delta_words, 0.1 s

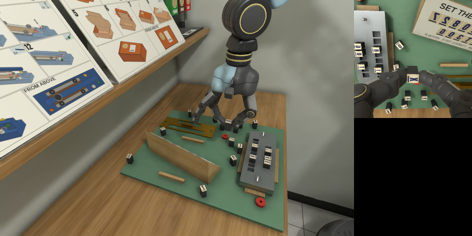R 129 336 468, -5 100 3, -90 -5 44, 13, tips 0 -20 175, 30 96 176, 0 17 178, -30 97 176. Camera 511, -4 56 83, 100 8 0

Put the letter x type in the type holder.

R right 65 down 46 away 21 ccw 1 close 13t500506498i500499500m500490496r500498501
